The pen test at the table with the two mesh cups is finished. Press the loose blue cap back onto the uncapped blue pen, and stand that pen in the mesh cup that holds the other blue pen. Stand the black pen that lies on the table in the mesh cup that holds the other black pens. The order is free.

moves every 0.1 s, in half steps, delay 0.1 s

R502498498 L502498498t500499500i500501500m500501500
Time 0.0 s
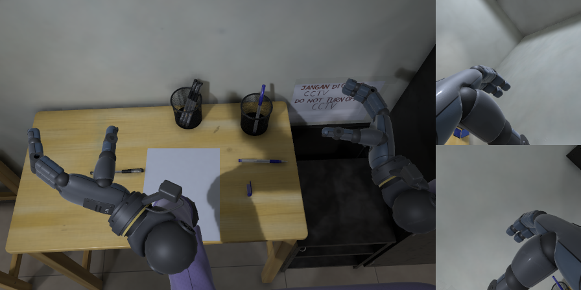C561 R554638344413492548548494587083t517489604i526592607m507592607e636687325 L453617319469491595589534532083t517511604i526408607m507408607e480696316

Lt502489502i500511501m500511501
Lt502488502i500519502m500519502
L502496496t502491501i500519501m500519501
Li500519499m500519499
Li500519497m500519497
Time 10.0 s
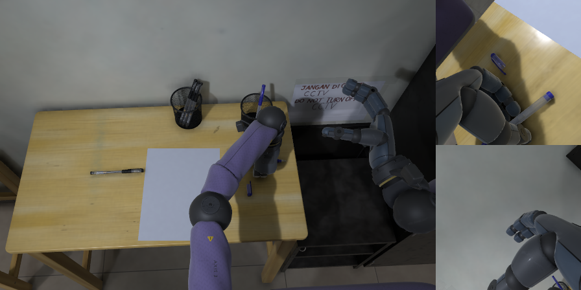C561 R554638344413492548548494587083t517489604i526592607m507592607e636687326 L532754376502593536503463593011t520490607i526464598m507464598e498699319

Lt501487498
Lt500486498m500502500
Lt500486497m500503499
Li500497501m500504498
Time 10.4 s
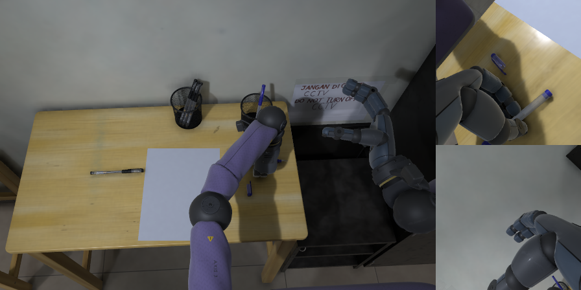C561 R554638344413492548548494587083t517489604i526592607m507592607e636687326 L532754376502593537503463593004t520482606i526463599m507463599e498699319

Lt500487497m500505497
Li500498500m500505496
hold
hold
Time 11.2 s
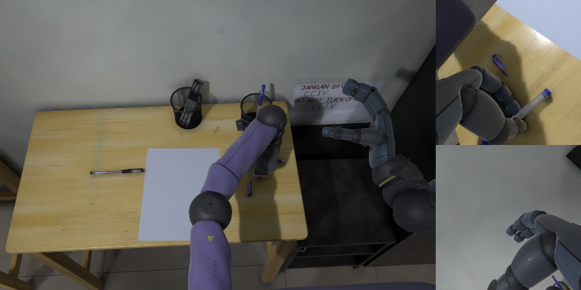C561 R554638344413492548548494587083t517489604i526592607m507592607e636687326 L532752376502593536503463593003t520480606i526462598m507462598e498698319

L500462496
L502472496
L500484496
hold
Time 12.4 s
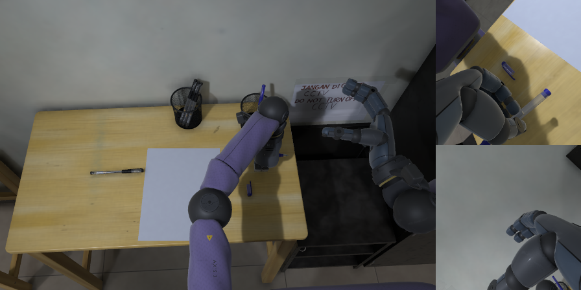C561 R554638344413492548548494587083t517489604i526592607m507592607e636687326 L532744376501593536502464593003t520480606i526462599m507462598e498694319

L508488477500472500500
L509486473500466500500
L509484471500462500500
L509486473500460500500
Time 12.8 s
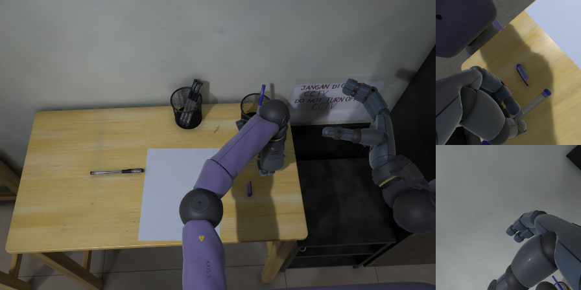C561 R554638344413492548548494587083t517489604i526592607m507592607e636687326 L533742371493593536482463591003t520480606i526462599m507462599e493693319

L511488473500462500500
L511488473500462500500
L509488473500462500500
L509490473500462500500
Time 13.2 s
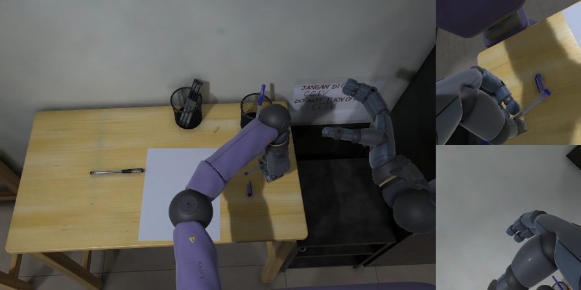C561 R554638344413492548548494587083t517489604i526592607m507592607e636687326 L535740366483593533457463582003t520480606i526462599m507462599e488693318

L509494473498462500500
L511494473498462498500
L511496473500462498500
L509496473500462500500
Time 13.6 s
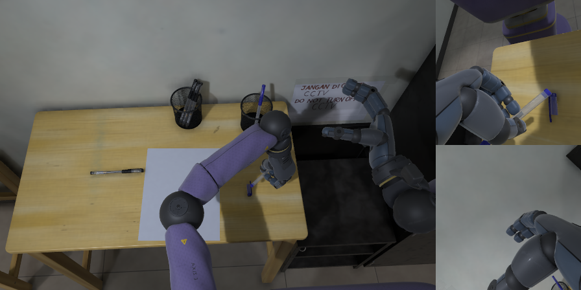C561 R554638344413492548548494587083t517489604i526592607m507592607e636687326 L537739360475593526435464567003t520480606i526462599m507462599e483693317

L509498473500462500500
L509498475500462500500
L509500475500462500500
L509502475500462500500
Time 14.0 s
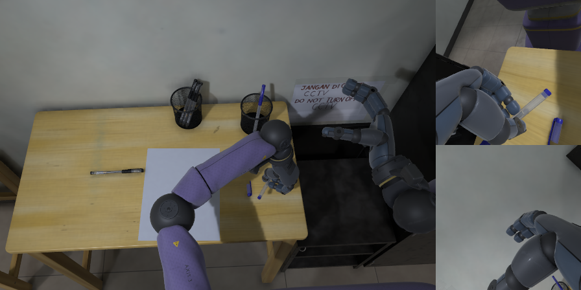C561 R554638344413492548548494587083t517489604i526592607m507592607e636687326 L539739355468593518419463546003t520480606i526462599m507462599e478693316

L509502473500462500500e485494495
L509504473500462500500
L509508475500462500500
L508516477500464500500
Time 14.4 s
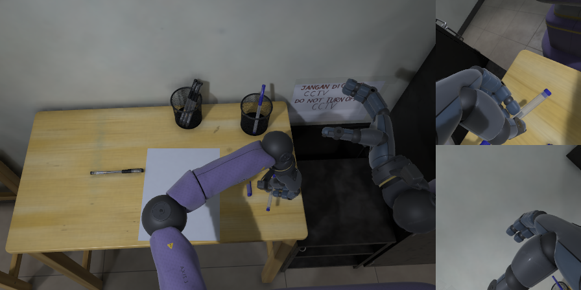C561 R554638344413492548548494587083t517489604i526592607m507592607e636687326 L541740349464593508410463521003t520480606i526462599m507462599e474692314

L506534481500474500500
L505548487500486500500
L501546494
L500534498500498500500
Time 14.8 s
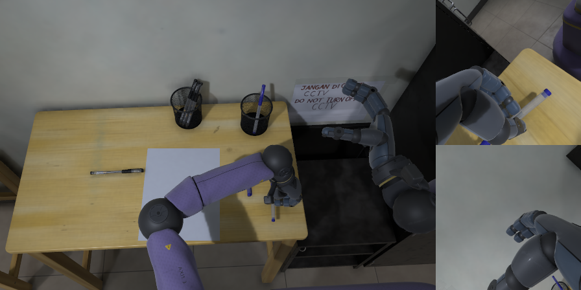C561 R554638344413492548548494587083t517489604i526592607m507592607e636687326 L542748346463593502407463506003t520480606i526462599m507462599e472694314

L500522498
L500514498
hold
hold
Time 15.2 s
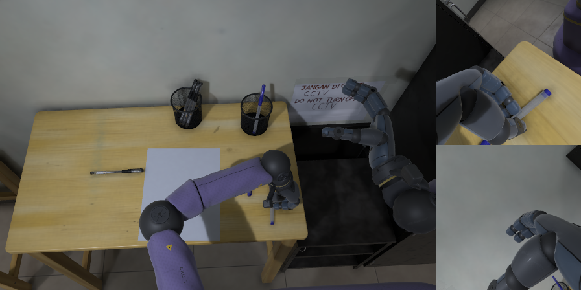C561 R554638344413492548548494587083t517489604i526592607m507592607e636687326 L542753346463593502407463506003t520480606i526462599m507462599e472697314

hold
hold
hold
L502498500
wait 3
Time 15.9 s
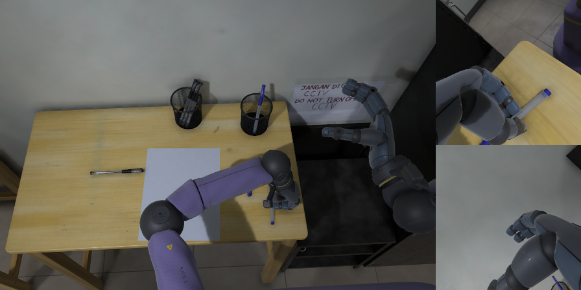C561 R554638344413492548548494587083t517489604i526592607m507592607e636687326 L542753346463593502407463506003t520480606i526462599m507462599e472698314

Lt499511500i500501500m500501500
Li500501500m500501500
Lt499511500i500499500m500500499
Lt499510499i500499500m500499500
Lt498507499
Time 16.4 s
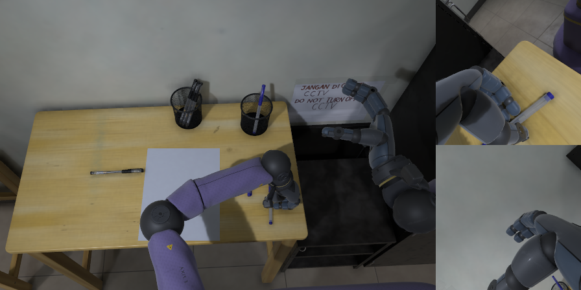C561 R554638344413492548548494587083t517489604i526592607m507592607e636687326 L542753346463593502407463506012t519490606i526463598m507463598e472698314

hold
Lt499504500
hold
hold
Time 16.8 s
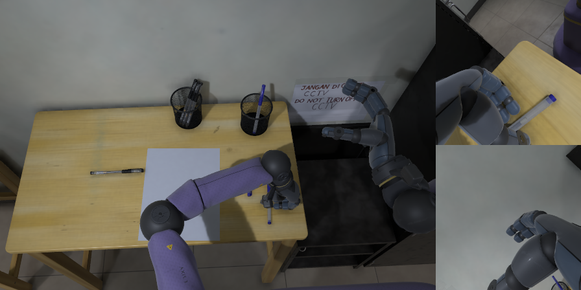C561 R554638344413492548548494587083t517489604i526592607m507592607e636687326 L542753346463593502407463506020t517498605i526462598m507462598e472698314

Rt502511502i500489501m500489501
Ri500481502m500481502
Rt502510501i500481501m500481501
Ri500481499m500481499
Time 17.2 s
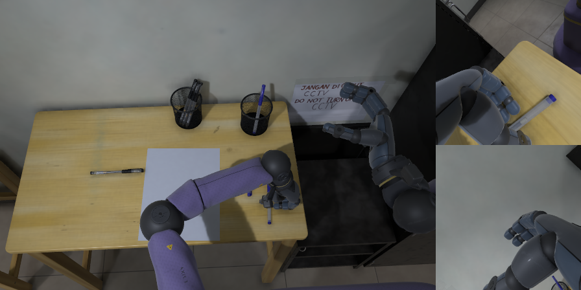C561 R554638344413492548548494587065t518498606i526579608m507579608e636687326 L542753346463593502407463506021t517498605i526462598m507462598e472698314

Ri500481497m500481497
Ri500482496m500482496
Ri500483495m500483495
Ri500485496m500485496
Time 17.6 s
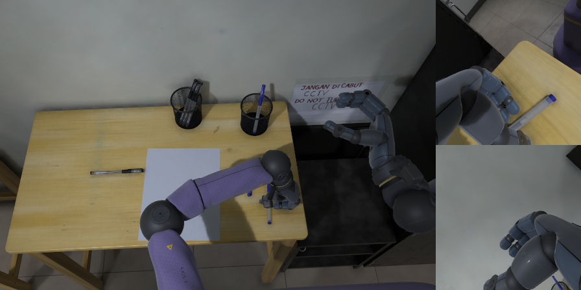C561 R554638344413492548548494587040t519501606i526557605m507557605e636687326 L542753346463593502407463506021t517498605i526462598m507462598e472698314

Ri500487496m500487496
Ri500488496m500488496
Ri500491496m500490496
hold
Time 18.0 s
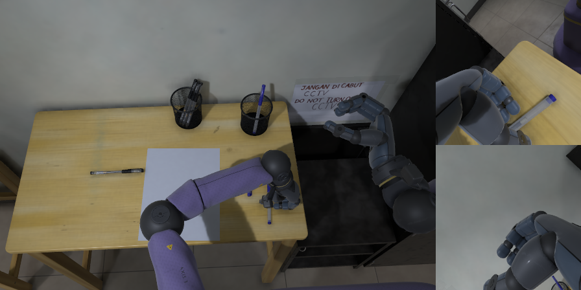C561 R554638344413492548548494587024t519501606i526540600m507540600e636687326 L542753346463593502407463506021t517498605i526462598m507462598e472698314

hold
hold
R502496496
R501494494
hold
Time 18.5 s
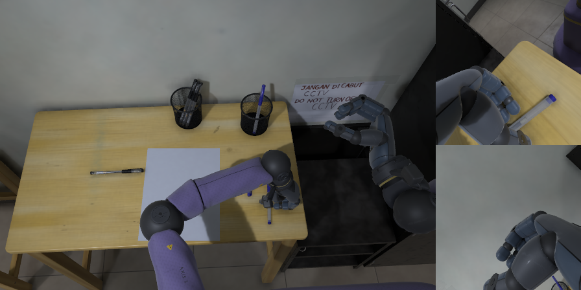C561 R554638344413492548548494587019t519501606i526536598m507536598e636687326 L542753346463593502407463506021t517498605i526462598m507462598e472698314

hold
R500498498
hold
R504502498502498498500 L502488498
R512510499505496491500 L502472498
R520518498507492485500 L504456498500506502500
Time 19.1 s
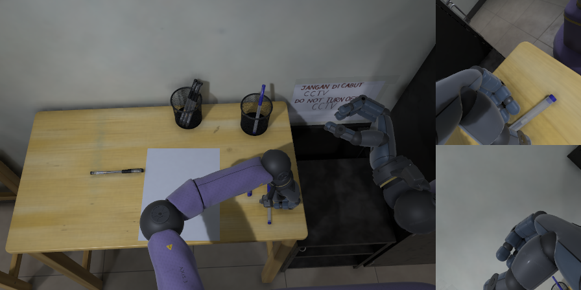C561 R555638344412493547547492588019t519501606i526536598m507536598e636687326 L542752346463593502407463506021t517498605i526462598m507462598e472697314

R526526497508490481500 L504446500500516504500
R528530497512488479500 L502454500500526504500
R530532497512488479500e571526485 L498472500502532504500
R528532497512488479500 L496486500503536506500
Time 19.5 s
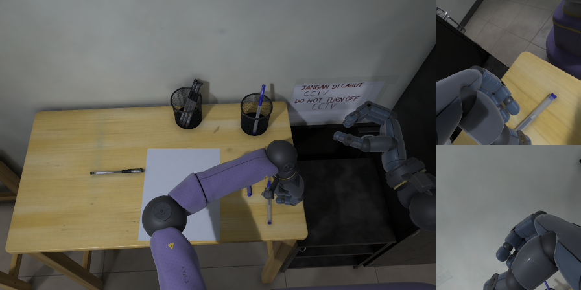C561 R560645344408503540539480590019t519501606i526536598m507536598e647692324 L542743346462592508410461519021t517498605i526462598m507462598e474693314

R528530497512488477500 L494488501501538508500
R526532497512488477500 L494490499501538508500
R526530497510488477500 L494490499501536506500
R524530498510488477500 L494488501501536506500
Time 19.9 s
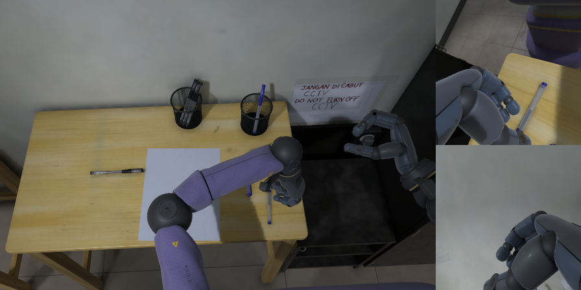C561 R566652344407515533526466590019t519501606i526536598m507536598e660696320 L541741347461590520420456542021t517498605i526462598m507462598e477691315

R524530498512488479500 L494488501503538506500
R522532496512488479500 L494490501503538508500
R520530496512486479500e549504467 L492490501501536508500
R518530496510486479500 L492490499501536508500
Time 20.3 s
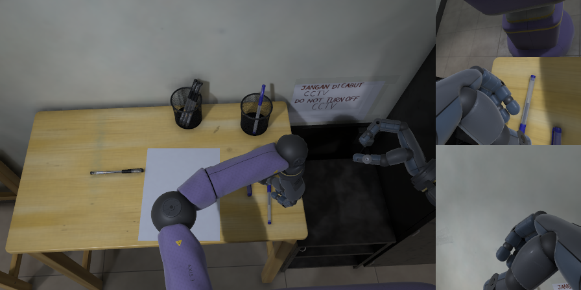C561 R571660343408528526512456589019t519501606i526536598m507536598e671698314 L540739348464588531437452562021t517498605i526462598m507462598e479690316

R518530496510488479500 L492492499501538508500
R516532496512488477500 L492494499501538508500
R516532496512486477500 L492494501501536508500
R514528495510486479500 L492492499501536508500
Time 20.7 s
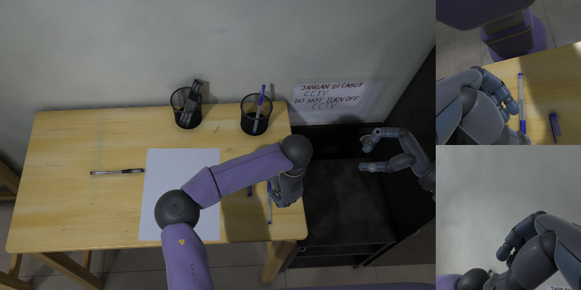C561 R575668343411541520495448585019t519501606i526536598m507536598e680698307 L538738349469586541459449576021t517498605i526462598m507462598e481689316

R512530495510486479500 L490492499501536508500
R510530495512486479500 L488494499501536510500
R509532493512486479500 L490496501499536510500
R509532493510486479500 L490496499499536510500
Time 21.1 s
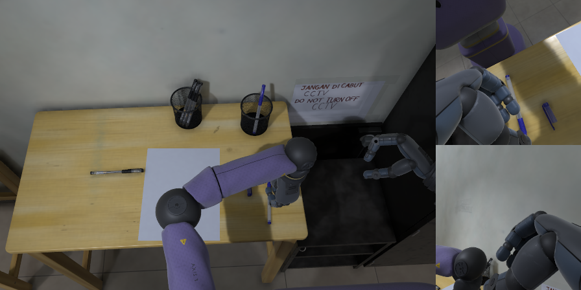C561 R578675342417553515478443579019t519501606i526536598m507536598e686697302 L537737349476584549485447583021t517498605i526462598m507462598e482688316

R507530493510486479500 L490496499501536510500
R503530494512486479500 L488496499501536510500
R503532494512486479500 L488498499499536512500
R503532492510486479500 L488498499499536512500
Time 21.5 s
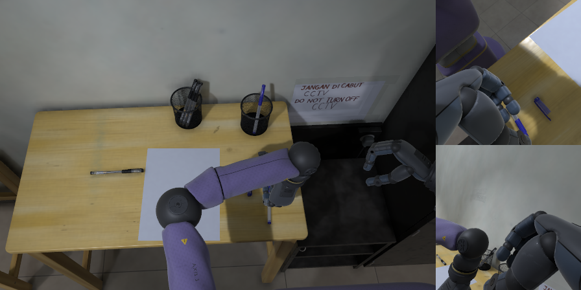C561 R579683341425565512461442572019t519501606i526536598m507536598e689695299 L535737350484583554512447584021t517498605i526462598m507462598e482686316

R501532490510486479500 L490496499501536512500e504474498
R499532492512486479500 L488496499499536510500e502466496
R499532492512484479500e496492504 L488496499499536510500e500478496
R497530492512484479500 L488496499499536510500
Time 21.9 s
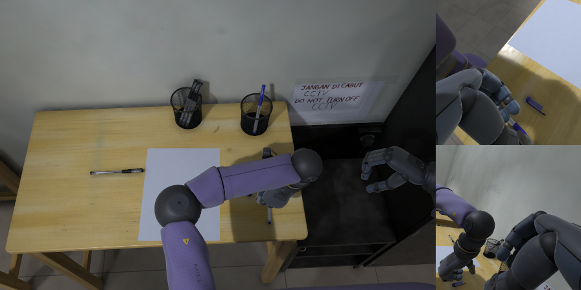C561 R580690340434575510445444562019t519501606i526536598m507536598e689694298 L533737350492582557538450578021t517498605i526462598m507462598e482682316

R497530490512486479500 L490494499497536510500
R495532488512486479500 L490492499497536510500
R493534489512484479500 L490492499497536512500e504478496
R491534489510484479500 L492492499495536513500e505468493
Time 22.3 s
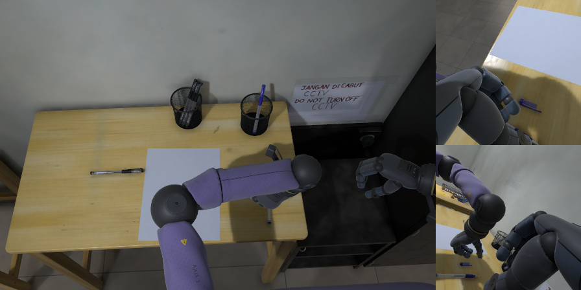C561 R580699338447584510429449548019t519501606i526536598m507536598e688693299 L530736351501583556564456563021t517498605i526462598m507462598e481678314

R491532489510484481500 L494490499495536511500
R491532491512486481500 L492490499493534511500
R489532489512486481500 L490486499491534511500
R489532489512484481500 L490486499491534511500
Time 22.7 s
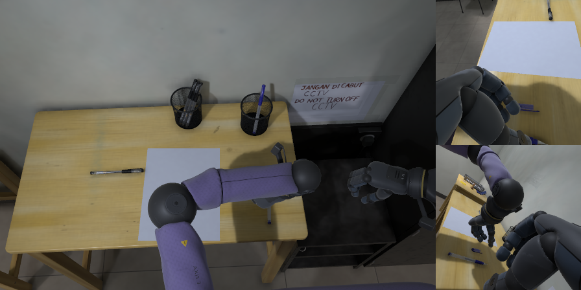C561 R578706337457590512418456538019t519501606i526536598m507536598e686694302 L529734351508586551580464548021t517498605i526462598m507462598e480674313

R487532487512484481500 L488486499491534511500
R487532487512484481500 L482488498491534511500
R485532488512484481500 L476488497491534511500
R485532488514484480500 L472492497489536511500
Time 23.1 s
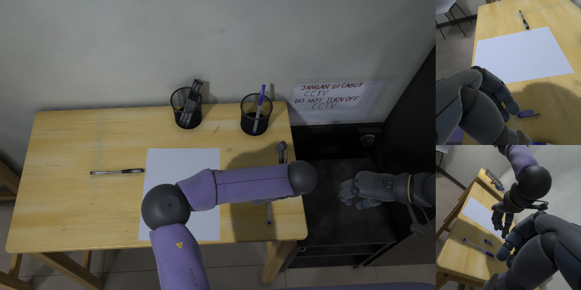C561 R576714335469594516409466523019t519501606i526536598m507536598e683694305 L526732351513590542593474527021t517498605i526462598m507462598e478672312

R485532488514484480500 L466496500489534509500
R485532488512486481500 L470510505484530502500
R485532488512486481500e472494521 L479528514479524492500
R487530487510486483500e474496519 L490536517476518486500
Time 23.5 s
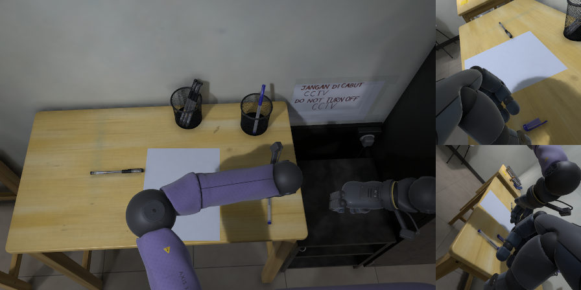C561 R573721333480596522403478510019t519501606i526536598m507536598e678694309 L520734351518594529598479507021t517498605i526462598m507462598e471672309

R489522491509488487500e479498514 L497530514480512486500
R493512493505492491500 L501518510489506491500
L500506502496502496500
L500500498
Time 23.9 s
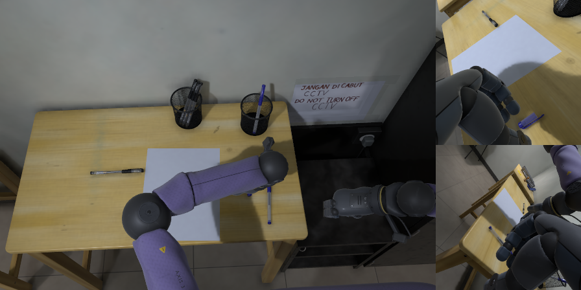C561 R572726331487596526401486502019t519501606i526536598m507536598e674693312 L520740354527595515596472503021t517498605i526462598m507462598e468677309

R500498498
hold
L498506500498500496500
L492520505489504493500
L489536509483506492500
L489548511483508490500
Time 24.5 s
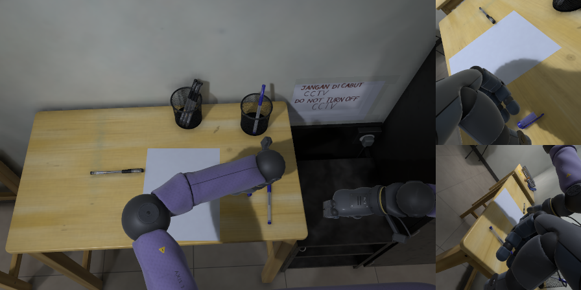C561 R572726331487596526401486502019t519501606i526536598m507536598e674693312 L520742354530595511595469502021t517498605i526462598m507462598e467679309

L495548507487506491500
L502536502494504497500
L510522499
L510512499
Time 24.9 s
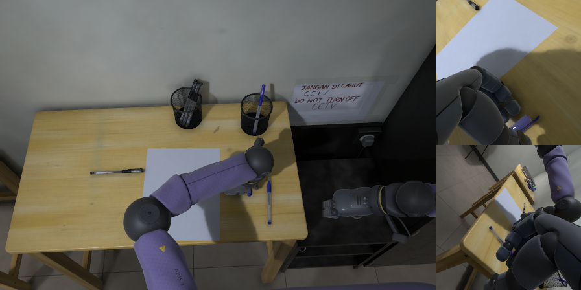C561 R572726331487596526401486502019t519501606i526536598m507536598e674693312 L519752356535594500594465502021t517498605i526462598m507462598e467685311

L506504497
L504500498
hold
hold
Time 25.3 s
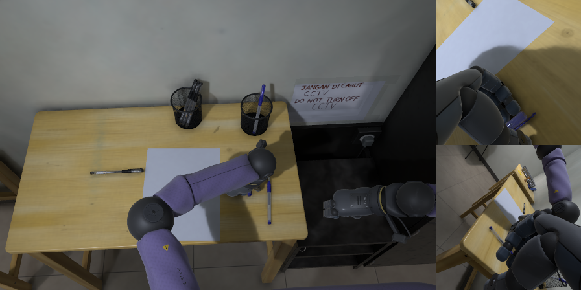C561 R572726331487596526401486502019t519501606i526536598m507536598e674693312 L520754356535594500594465501021t517498605i526462598m507462598e468686311

hold
Lt501487501
Lt500490501
Lt500488501
Lt501489500
